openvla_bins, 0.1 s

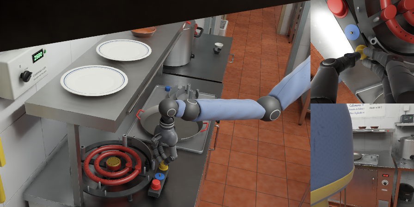R 37 242 1499, -5 85 52, -70 -40 59, 3, tips 0 -15 176, 15 11 176, -15 11 176. Base. Camera 1070, 5 -86 -51

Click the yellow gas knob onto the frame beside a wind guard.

128 128 128 128 128 128 0 128 132 127 128 125 126 128 126 127 128 128 128
